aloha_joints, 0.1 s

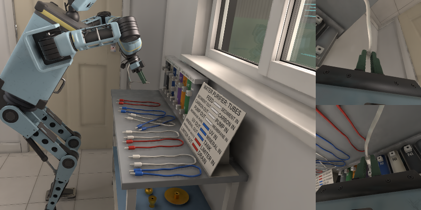R joints 139 4 -115 101 -104 79 -60, 522 -9 126, 48 -20 -86, 36 93 -2, 13. L joints 146 48 -110 126 -104 91 -65, 492 259 202, 40 31 -87, -62 78 -1, 13. Torso joints 364. Base. Camera 275 -1451 524, 22 91 -35, 98 -20 8
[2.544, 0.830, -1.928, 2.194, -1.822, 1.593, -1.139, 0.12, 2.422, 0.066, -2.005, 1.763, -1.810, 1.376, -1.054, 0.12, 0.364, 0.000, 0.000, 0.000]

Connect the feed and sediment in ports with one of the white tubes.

[2.573, 0.929, -1.953, 2.178, -1.865, 1.439, -1.486, 0.00, 2.353, 0.043, -2.029, 1.642, -1.906, 1.215, -1.307, 0.00, 0.363, 0.000, 0.000, 0.000]
